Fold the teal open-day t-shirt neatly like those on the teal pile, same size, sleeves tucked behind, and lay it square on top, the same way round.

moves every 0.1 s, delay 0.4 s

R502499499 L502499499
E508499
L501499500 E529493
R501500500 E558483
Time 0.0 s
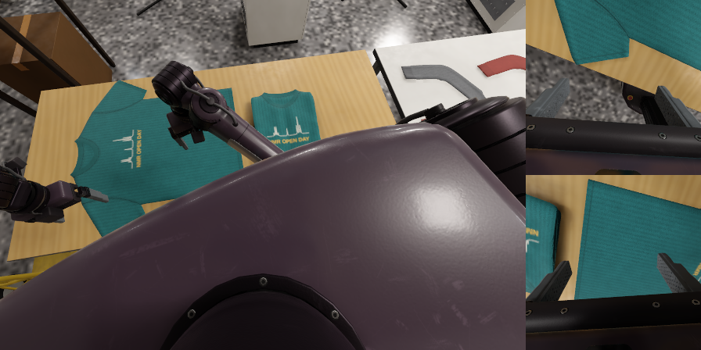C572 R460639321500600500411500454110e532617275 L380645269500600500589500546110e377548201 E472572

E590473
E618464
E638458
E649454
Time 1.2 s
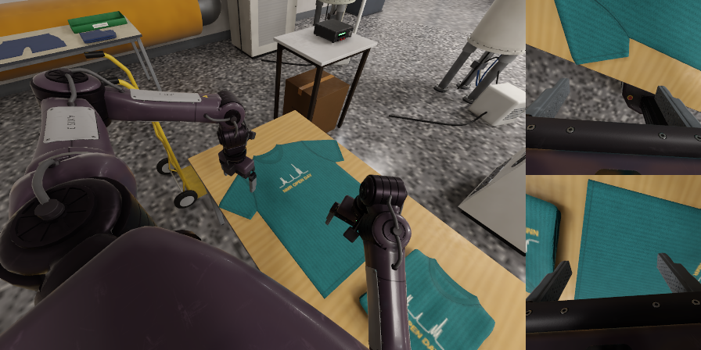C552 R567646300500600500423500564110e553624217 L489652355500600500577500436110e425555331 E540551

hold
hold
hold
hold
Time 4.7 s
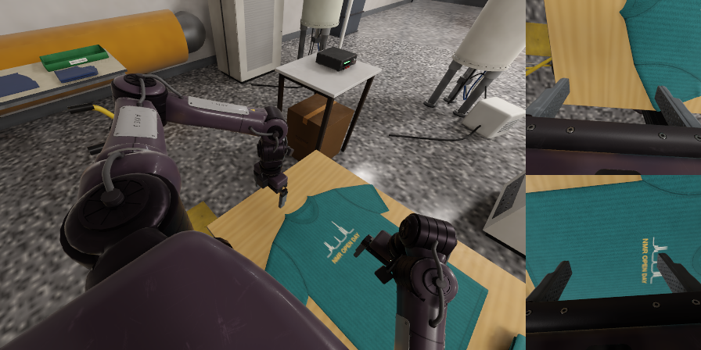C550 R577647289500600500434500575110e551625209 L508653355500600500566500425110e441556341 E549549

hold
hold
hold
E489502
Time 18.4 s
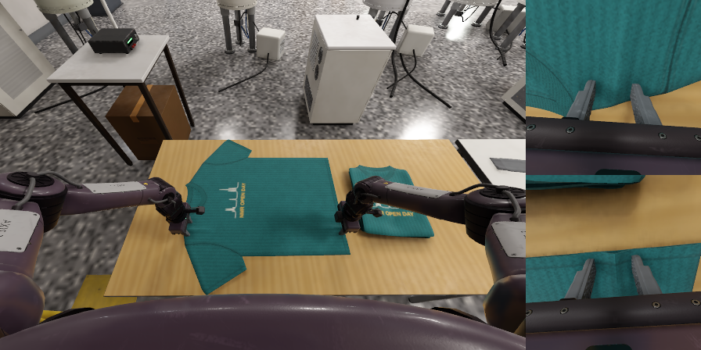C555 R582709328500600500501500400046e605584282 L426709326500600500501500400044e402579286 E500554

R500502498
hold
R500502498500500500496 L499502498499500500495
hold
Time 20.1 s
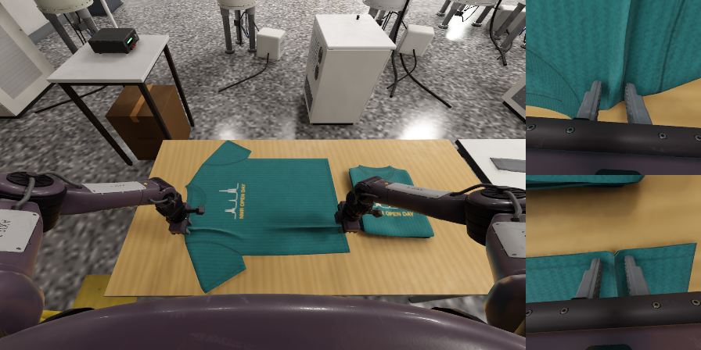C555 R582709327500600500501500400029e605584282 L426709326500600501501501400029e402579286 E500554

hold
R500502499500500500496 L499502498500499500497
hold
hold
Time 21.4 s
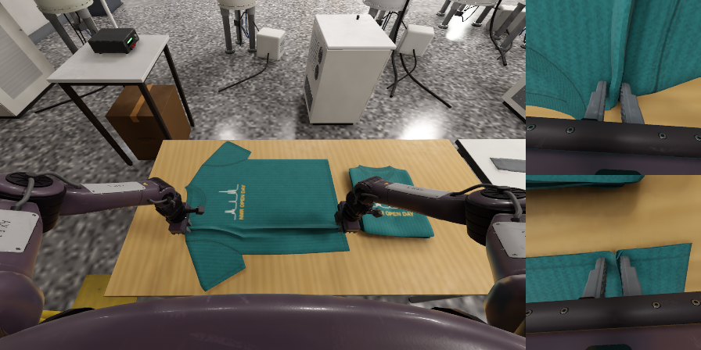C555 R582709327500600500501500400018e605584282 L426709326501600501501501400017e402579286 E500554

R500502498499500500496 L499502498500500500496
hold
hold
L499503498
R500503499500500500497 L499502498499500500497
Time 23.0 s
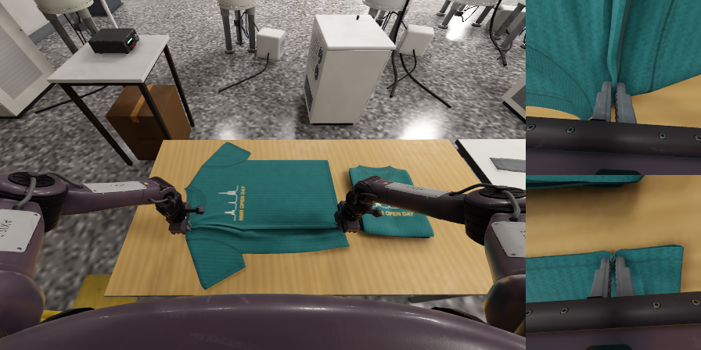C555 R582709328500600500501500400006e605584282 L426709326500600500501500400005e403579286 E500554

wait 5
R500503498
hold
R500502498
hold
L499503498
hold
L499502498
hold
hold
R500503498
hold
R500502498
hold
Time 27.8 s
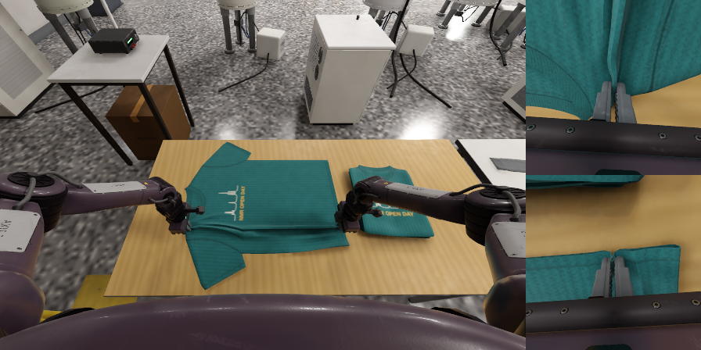C555 R582709328500600500501500400004e605584282 L426709326500600500501500400005e403579286 E500554

R501489501 L499489501501499500500
R501486502501500500500 L500486502
R500484503501500500500 L499484503501500500500
R500483504502500500500 L499483504
R500481506 L499481506502500500500
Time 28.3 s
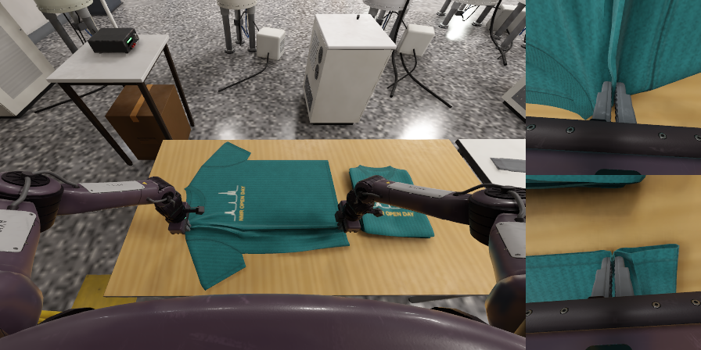C555 R582707327500600500501500400004e606583281 L426707325500600501501501400005e402578285 E500554

R501480506501500500500 L499480506
R501478507502500500500 L499478508502500500500
R501477508 L499477508502500500500
R501476510502500500500 L500476509502500500500
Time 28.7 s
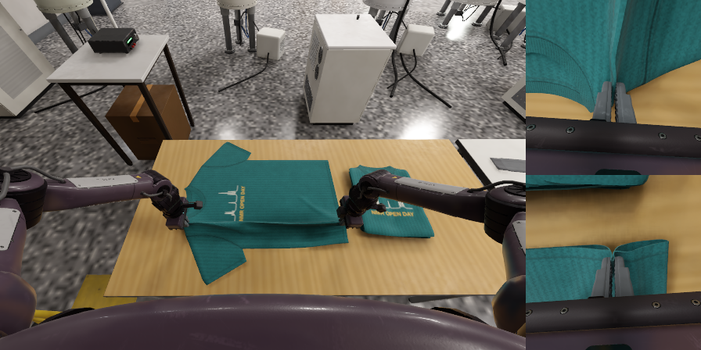C555 R582700329500600503501503400004e609579280 L426700328500600502501502400005e398575285 E500554

R500475511502500500500 L499475510
R500474511502500500500 L499474511502500501500e499486503
R500473512502500500500 L500473512
R500473513502500500500 L500473513502500500500
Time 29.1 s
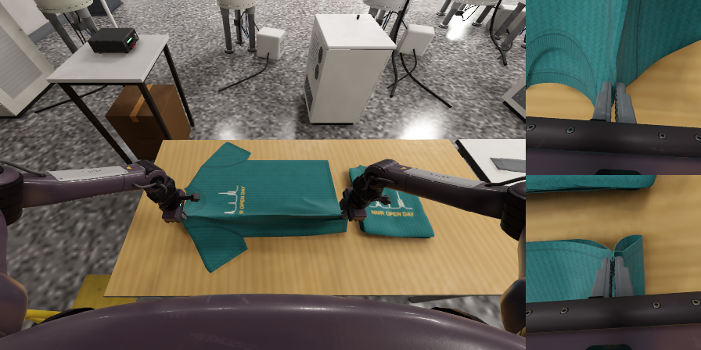C555 R582690333500600505501505400004e612575279 L425690332500600505501505400005e395569283 E500554

R500473513502500500500 L500473513502500500500
R500472513502500500500e498488507 L500472513502500500500
R500473513502500500500 L500473513502500500500
R500474513502500500500 L499474513502500500500
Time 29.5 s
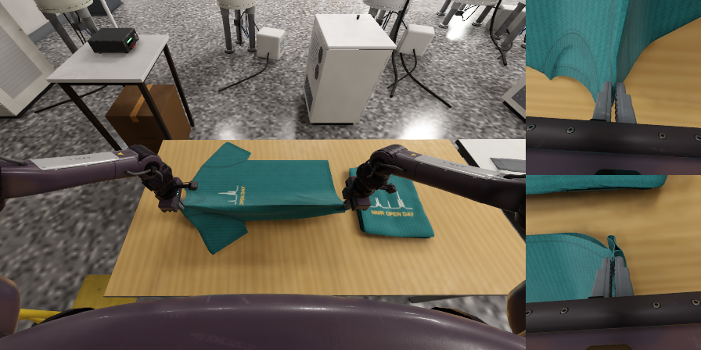C555 R582679339500600508501508400004e615570278 L425679337499600508501508400005e393563283 E500554

R500474513502500500500 L499474514502500500500
R500475513502500499500 L500475513502500500500
R500476512502500499500 L500477512
R500477513502500500500 L500477512502500500500e505489507
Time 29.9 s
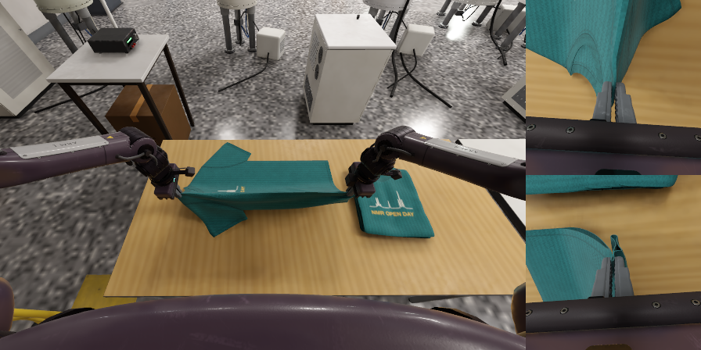C555 R582667345499599511501511401004e616565279 L425667344500599511501511401005e391558282 E500554

R500479512502500500500 L500479511
R500480511 L500480511502500501500
R500482509501500500500 L500482510
R500484508502500500500 L500484508501500500500
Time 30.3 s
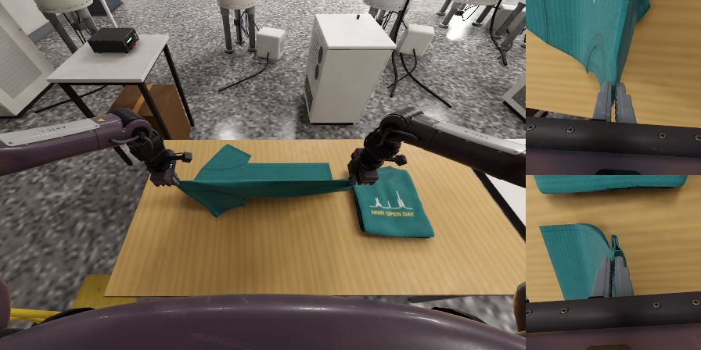C555 R582656351500599514501514401004e615561280 L425656350500599514501514401005e391554282 E500554

R500486507 L500486507501500500500
R500488506 L499488505501500500500
R500490505501500500500 L499490505501500500500
R500494501 L499494502
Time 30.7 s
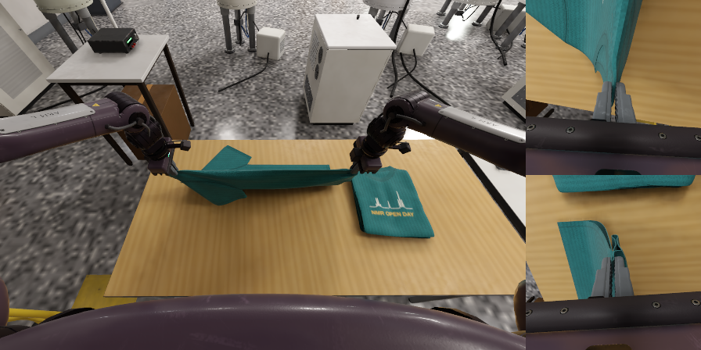C555 R582648357499599516501516401004e614558282 L425648355499599516501516401005e392550283 E500554

hold
hold
hold
hold
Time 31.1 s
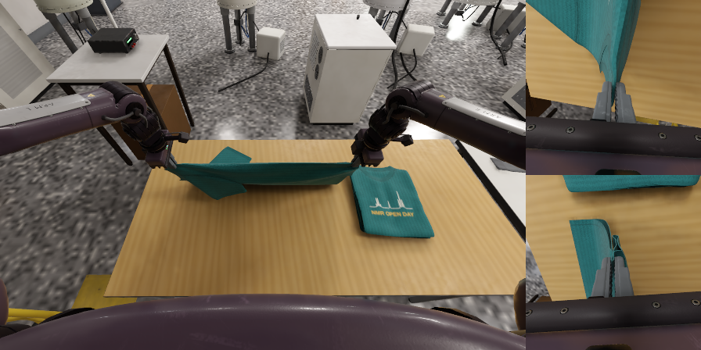C555 R582644360499599517501517402004e614557283 L425644358499598517501517402005e393549284 E500554

hold
hold
L500499499
hold
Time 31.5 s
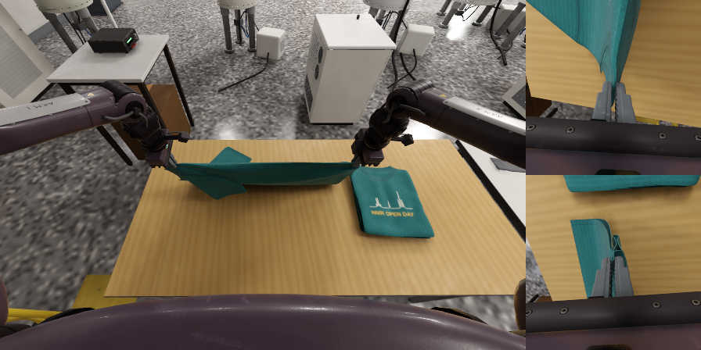C555 R582644359499599517501517402004e614556283 L425644358499599517501517402005e393549284 E500554

hold
R500499499
hold
hold
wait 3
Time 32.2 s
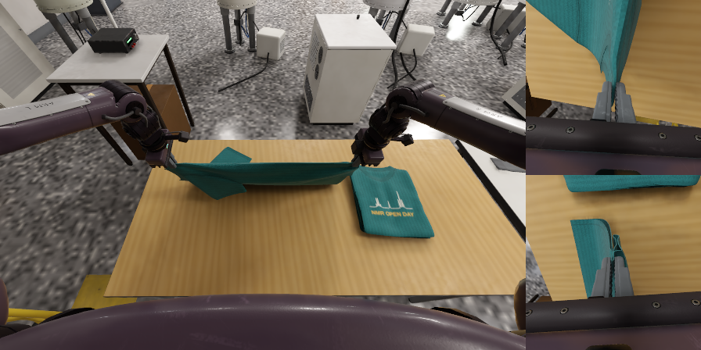C555 R582644360499599517501517401004e614556283 L425644358499599517501517401005e393549284 E500554

R500502496 L500502496
R500504493 L500504493501500500500
R500506491501500500500 L500506491
R501507490 L499507491
R500508490501500500500 L499508490501500500500
R500508490501500500500 L499509489
R500510488501500500500 L500510488501500500500
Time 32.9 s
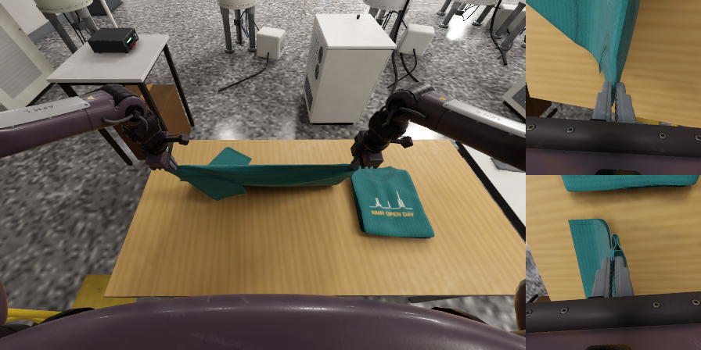C555 R582645358499598517501517402004e614557282 L425645356499598518501518402005e392549283 E500554

R501511487502500500500 L500511487
R501512486 L500512485502500500500
R500512485502500500500 L500512485
R500513484 L500513484502500500500
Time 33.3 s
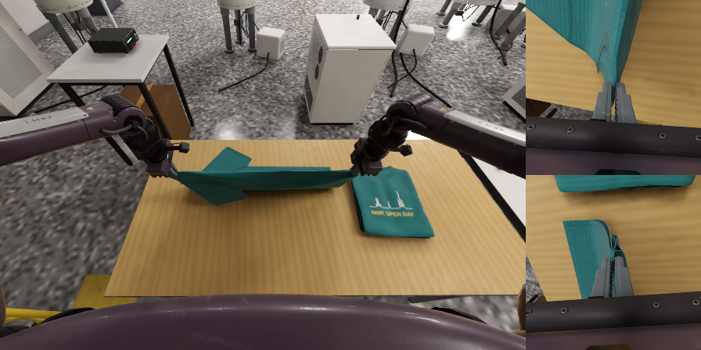C555 R582649354499598518501518402004e616558279 L425649353500598519501519402005e390551281 E500554

R500514484502500500500 L500514484
R500515484503500500500 L500515483502500500500
R500516483503500500500e505502492 L499515483503500500500
R501516482503500500500 L499517482503500500500e497503495
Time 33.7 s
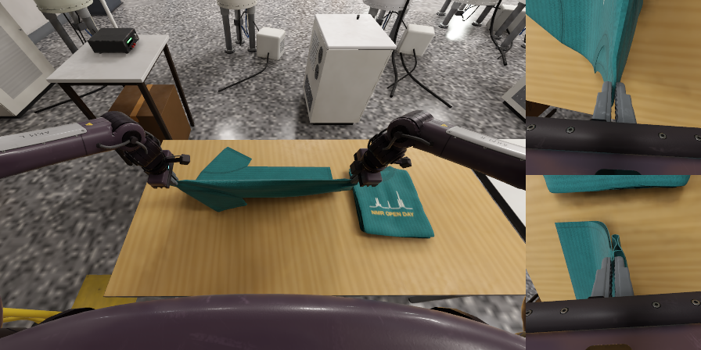C555 R582655348499598521501521402004e619560275 L425655347500598521501521402005e387553278 E500554

R500516482503500500500 L500517482503500500500e497504495
R500517481503500500500 L500516481503500500500
R501518480503500500500 L500518480503500501500
R501517480503500500500 L500518480503500500500
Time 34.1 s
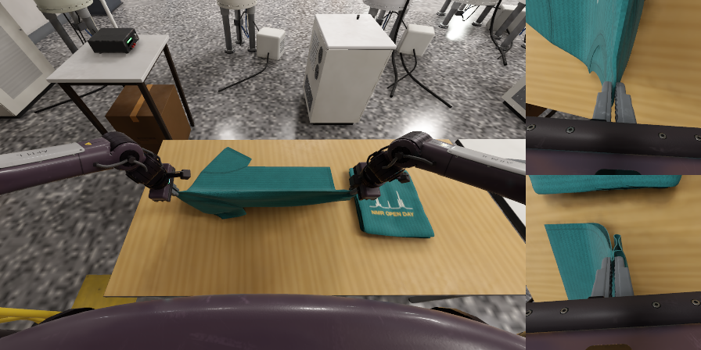C555 R582662342499597524501524403004e622562271 L425662340500597524501524403005e384556274 E500554

R500518480504500500500 L500518480503500500500
R500518479504500500500 L499518480504500500500
R500518479504500500500 L500518479504500500500
R501518479504500500500 L500518479504500500500
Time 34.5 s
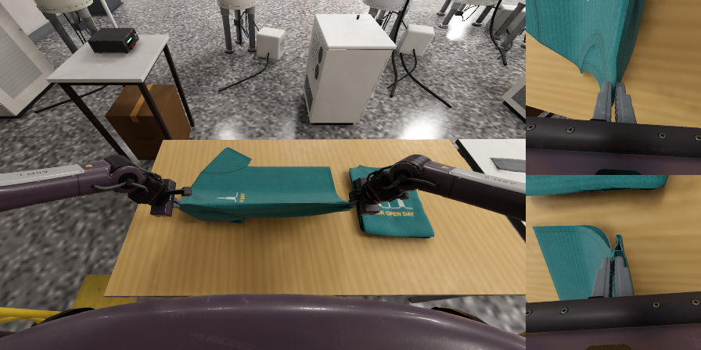C555 R582670334499596528501528404004e625564266 L426670332499596529501529404005e382558270 E500554

R500518479504500500500 L500518479504500500500e497511490
R500517480505500500500 L500517479504500500500
R501517479505500500500 L500517479504500500500
R501517479504500500500 L500517479504500500500e499511492
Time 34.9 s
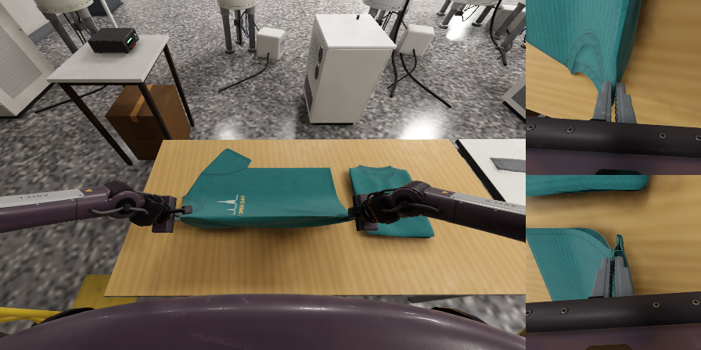C555 R582679325500594533501533406004e627566261 L425678324499594534501534406005e380561266 E500554

R500516480504500500500 L500516479504500500500e498512489
R500515480505500500500 L499515480505500500500
R500515479506500500500 L499515480506500500500
R500514480506500500500 L500515480505500500500e500513491
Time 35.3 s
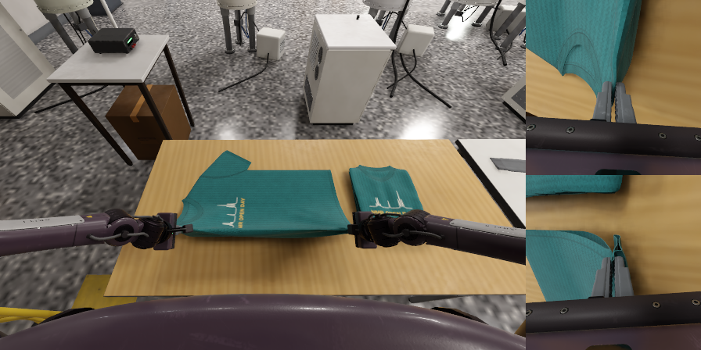C555 R583687316500592539501539408004e628568257 L426687315499592539501539408005e379566262 E500554

R500514480505500500500 L500514480505500500500
R501512481505500500500 L500512481505500500500
R501511482505500500500 L500511482505500500500e503514494
R500510482505500500500 L500511482505500500500e503514493
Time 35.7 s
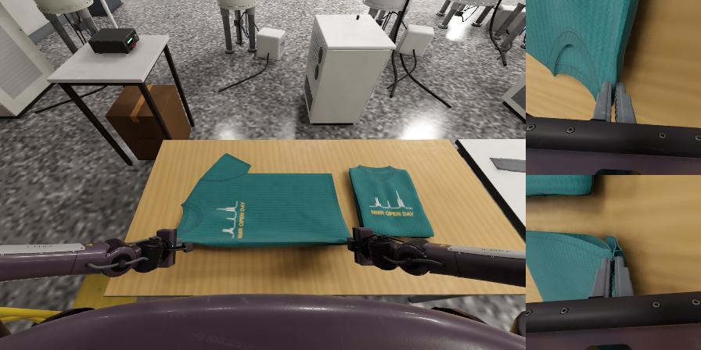C555 R583694308499589545501545411004e628571254 L426694306499589545501545411005e379571258 E500554

R500509483504500500500 L500509482504500500500e503513493
R500508483503500500500 L500508483503500500500e503513492
R500508484503500500500 L500508484503500500500
R500507486503500500500 L500507485503500500500
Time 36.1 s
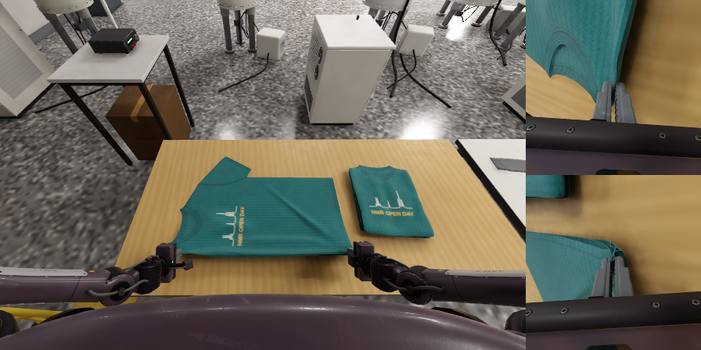C555 R583699300499586552501552414004e627576253 L426700298499586552501552414005e379577255 E500554

R500506486503500500500 L500505487503500500500
R500505487 L500505487
R500504488502500500500 L500504489502500500500
R501503490e499507493 L500503489e502507493
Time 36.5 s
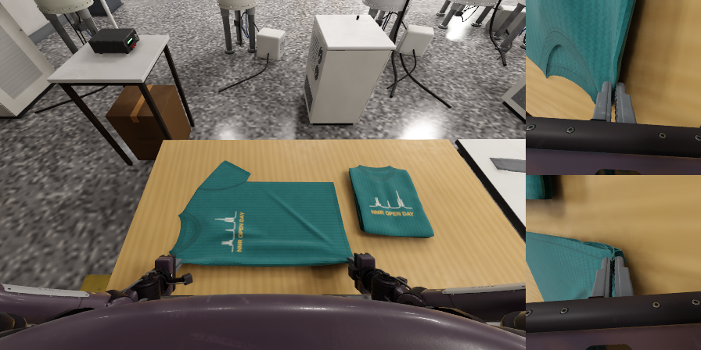C555 R583703293499583556501556417004e625580253 L426703292499583556501556417005e381582252 E500554

R500503491502500500500e499506492 L500503491501500500500e501506492
L499502494501500501500e501504495
R500500498 L500500498
hold
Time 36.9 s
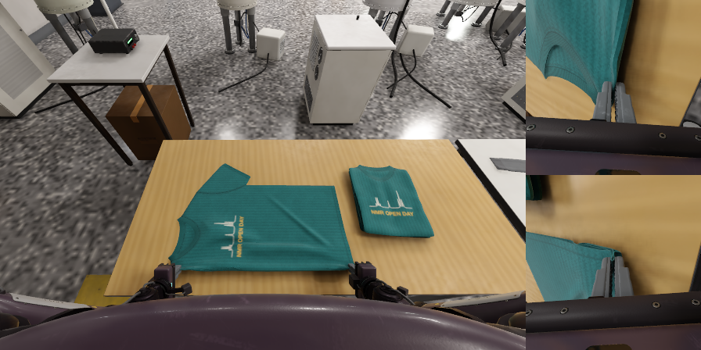C555 R583706288499582558501558418004e624584252 L426705287499581558501558419005e382586251 E500554

hold
hold
hold
R500498499500500500515 L500498499500500499514
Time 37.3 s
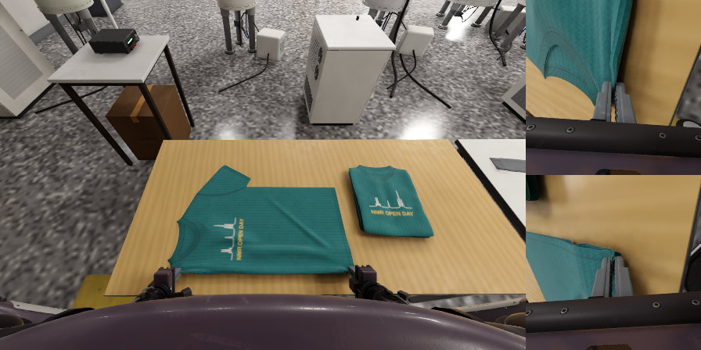C555 R583706287499581559501559419004e624585250 L426706285499581559500559419005e383588249 E500554

R500497499500500500516 L500497499500500499516
R500497496 L500497496
R500497491500500500518 L499497491500500501518
R501496487 L499496487
R501495486500500500504 L500494487500500500507
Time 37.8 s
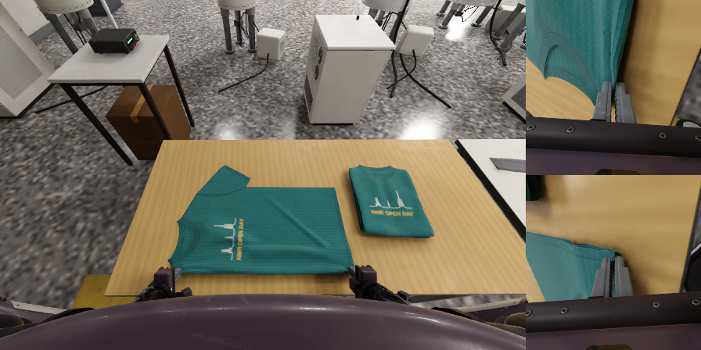C555 R583706287499581559501559419004e624585250 L426706285499581559501559419005e382587249 E500554

R500492486498500500500 L501492486499500500500
R499489488496500500506e508488489 L500490487497500500506
R500485492494500500500 L500485491494500500500
R500481495492500500509 L500481496491500500508
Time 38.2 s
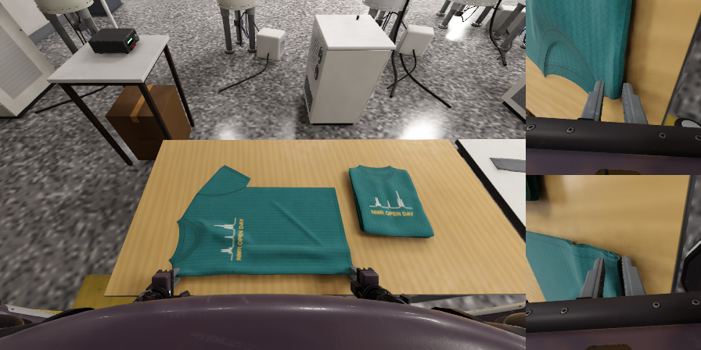C555 R583705284499581559501559419022e625584249 L426705282499581559500559419023e382587248 E500554

R500478503490500500500 L500479503490500499500
R499478510489500500505 L500479510489500499506
R499481518489500500500 L501481518488500500500
R499485522489500500500 L500484522489500500500
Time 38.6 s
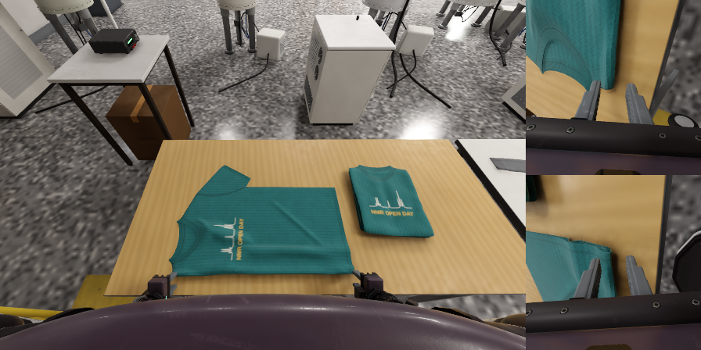C555 R583700279499584554501554416032e628579245 L426700277499584554500554416032e379582246 E500554

R501491515 L499490515
R501496505498500500500 L499496505498500500500
hold
hold
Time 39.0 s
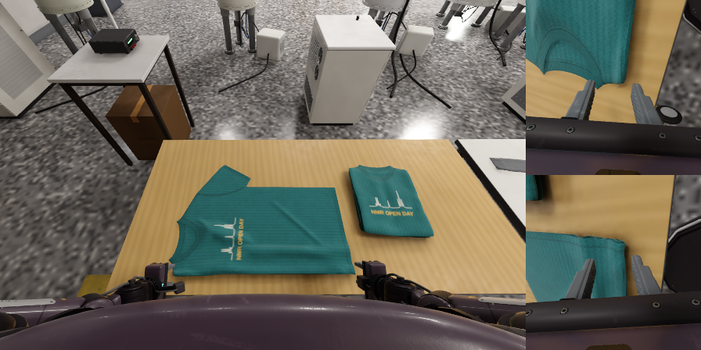C555 R583691283499592540501540408046e632567243 L426691282499592540501540408046e374569244 E500554

R500500498
hold
R500501500 L501501500
L501501500
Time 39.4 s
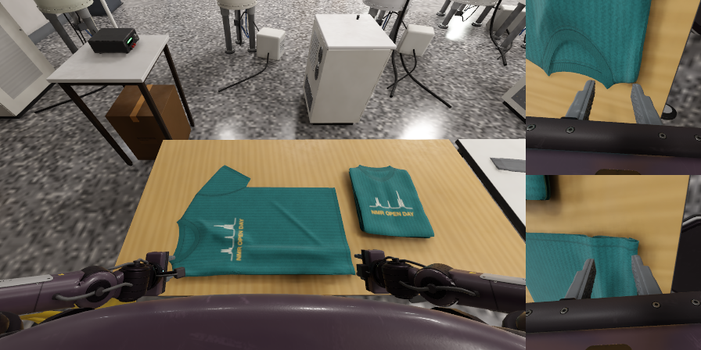C555 R583688287499594534501534406046e632565242 L426688285499594535501535406046e374567243 E500554

hold
hold
R499499504498500500505 L500499504498500500504
R498498511497500500500 L501498511497500500500
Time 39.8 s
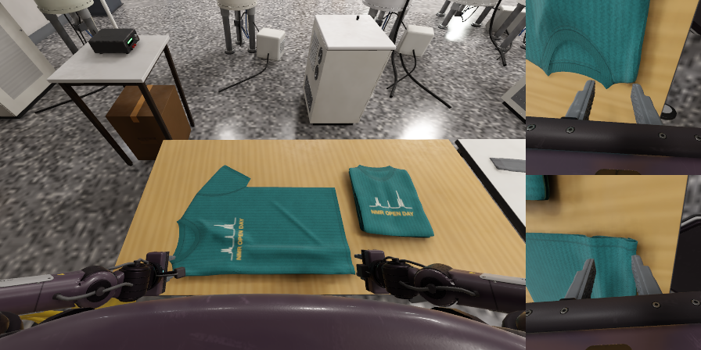C555 R583689287499594534501534406046e632565243 L426689285499594535501535406046e374567244 E500554

R499497517496500500500 L501497517496500500500
R500498519495500500500 L500498519495500500500
R500498521494500500500 L500498521494500500500
R500498523494500499500 L500498523494500500500
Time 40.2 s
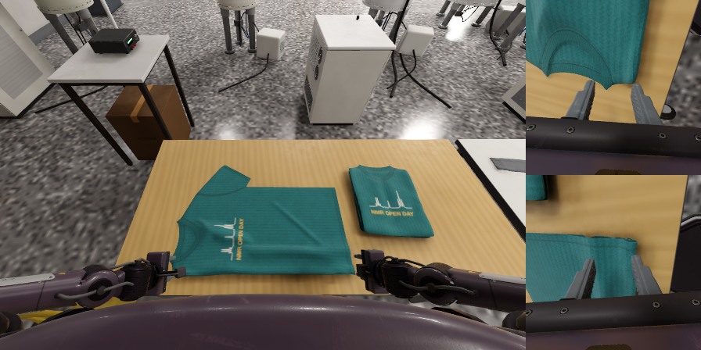C555 R583689288499594533501533406046e632565244 L426689286499594533501533406046e374567245 E500554

R500498526494500499500 L500498526494499500500e508505524
R500498528494500500500 L499498528494499500500
R499499531494500500500 L499499531494500500500
R499501532494500500500e485510531 L500501532494500500500
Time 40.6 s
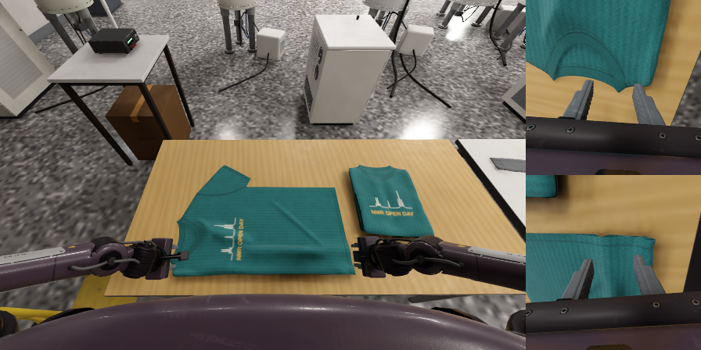C555 R583688296499596526501526404051e631567248 L426688294499596526501526404050e375569249 E500554

R499503533494500500500 L500503533494500500500
R500505535494500500500 L500505534494500500500
R500507534494500500500 L500507535494500500500
R499508534495500500500 L500508534495500500500
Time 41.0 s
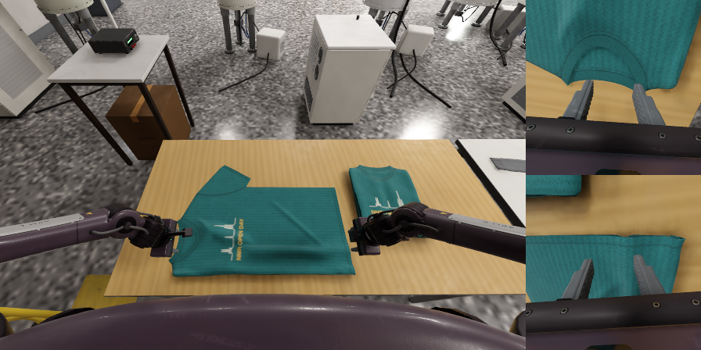C555 R582688309500598518501518402051e627571257 L426688307499598518501518402050e379572259 E500554

R499509531496500499500 L500509531497500500500
R500510529497500499500 L499510529497500500500
R500511526498500500500 L499512526
R499513523499500500500 L500513523498500500500
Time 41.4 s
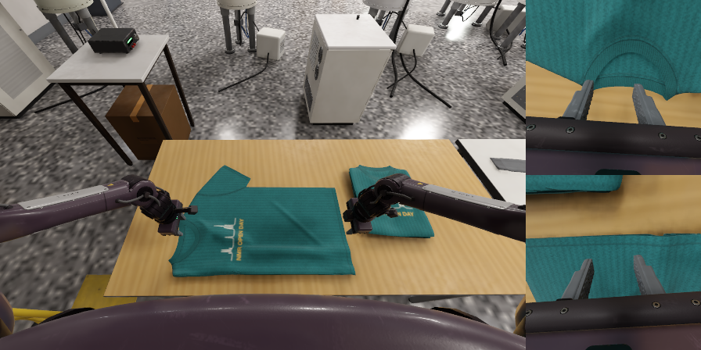C555 R582690324499600508501508400051e619576270 L426690322500600508501508400050e387576270 E500554

R500515520499500500500 L500515520
R500517518499500500500 L500516519499500501500
R500516515 L499516515
R500514513500500499500 L500514513
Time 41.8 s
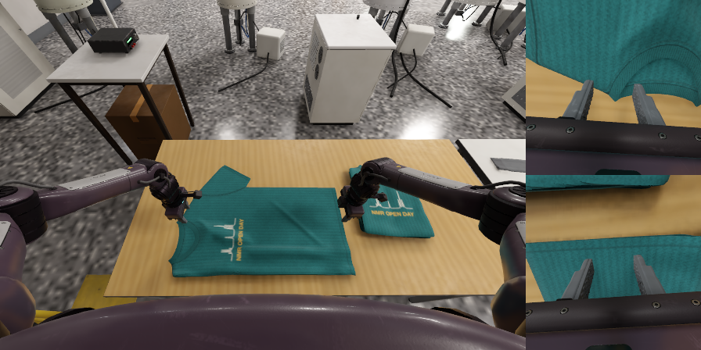C555 R582695337500600502501502400051e608581281 L426695336500600503502503400050e398581280 E500554

R500512510 L499512509500500500500
R499509506500500500500 L500509506
R500504502 L500504503
hold
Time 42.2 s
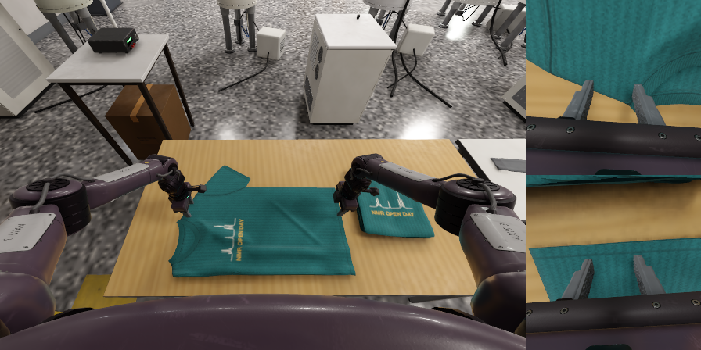C555 R582703346499600501501501400051e595586287 L426703344500600500501500400050e410586287 E500554

hold
hold
hold
hold
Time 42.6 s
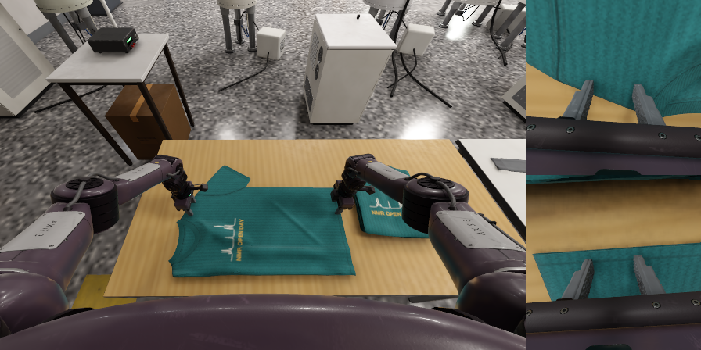C555 R582707350499600500501500400051e583590291 L426707348500600500501500400050e420590290 E500554

L500497497
L500497496
hold
hold
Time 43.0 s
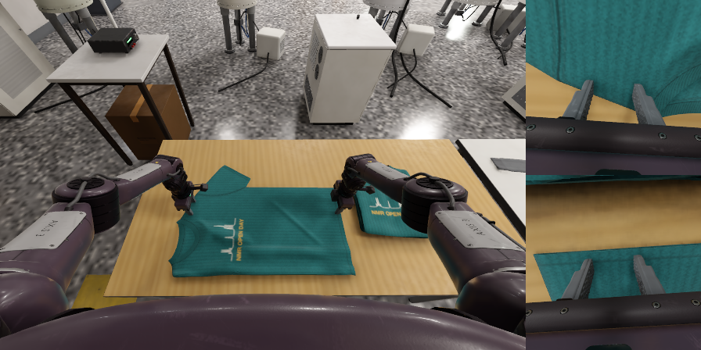C555 R582707350500600500501500400051e583590291 L425707349500600500501500400050e420590290 E500554

hold
R500499497 L501500498
R500501497 L502503498
R499502497 L503504497
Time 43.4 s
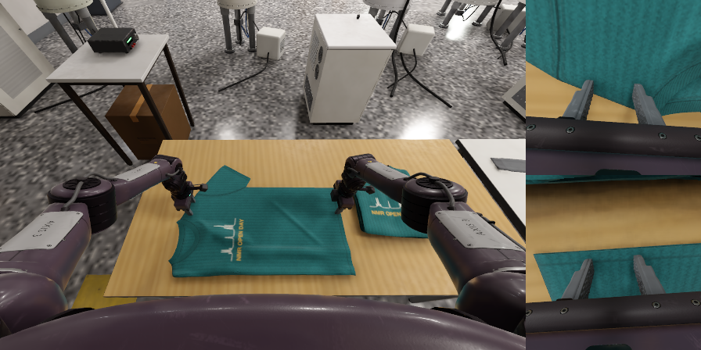C555 R582707350500600500501500400051e583590291 L425707348500600500501500400050e419590290 E500554

R499501498 L501503497
R499500498 L501502498
R499500497 L501502498
hold
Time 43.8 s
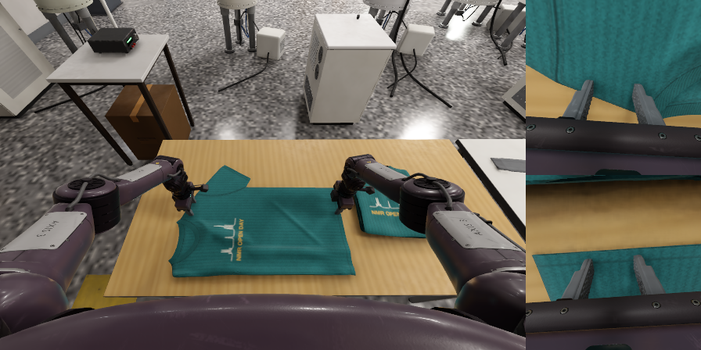C555 R582708350500600500501500400051e582591291 L426708348500600500501500400050e420590290 E500554

hold
hold
R499501497
hold
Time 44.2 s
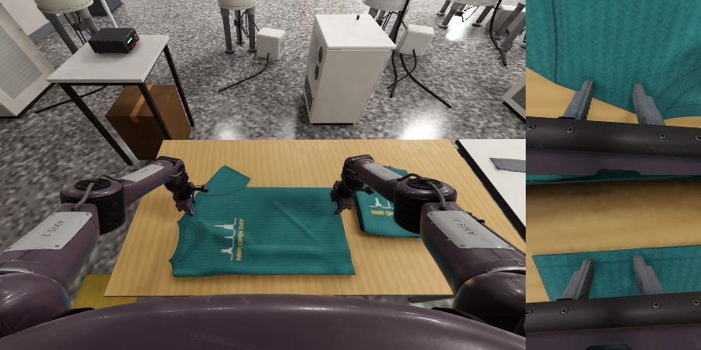C555 R582709351500600500501500400051e580592292 L426709349499600500501500400050e422591291 E500554

R499500497
L501501498
hold
hold
R499500497500500500493 L501501497500500500494
